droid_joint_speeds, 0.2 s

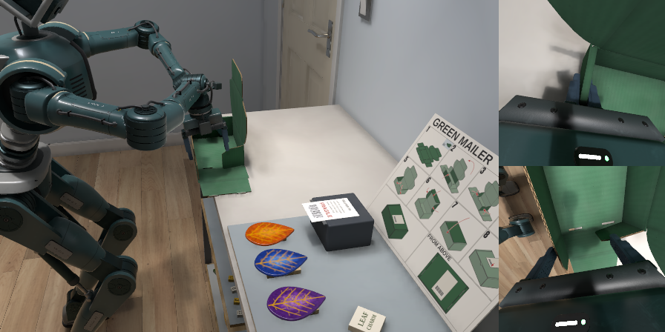R joints 85 37 -89 104 79 -86 -26, 472 -133 851, 13 1 -99, 99 5 13, 100. L joints 92 29 -111 102 52 -63 86, 545 97 808, 55 -2 -84, -3 -100 0, 9. Torso joints 310. Base. Camera 328 -1344 1479, 19 85 -49, 98 -22 0

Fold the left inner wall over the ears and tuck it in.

[0.00, -0.01, 0.00, -0.03, 0.00, 0.00, -0.01, 0.09, -0.10, -0.01, -0.03, -0.07, -0.09, 0.06, 0.02, 0.94, -0.001, 0.000, 0.000, 0.00]
